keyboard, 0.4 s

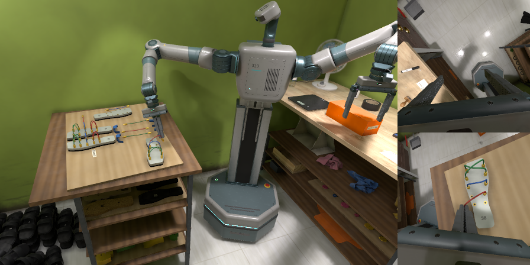R -173 749 1225, 27 92 -29, -96 28 1, 3. L 712 462 974, 0 100 0, -99 0 12, 128. Base. Camera 833, 2 51 86, 100 -4 0

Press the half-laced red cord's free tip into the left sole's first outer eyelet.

R> a13 s4 k12 q4 j8 x2
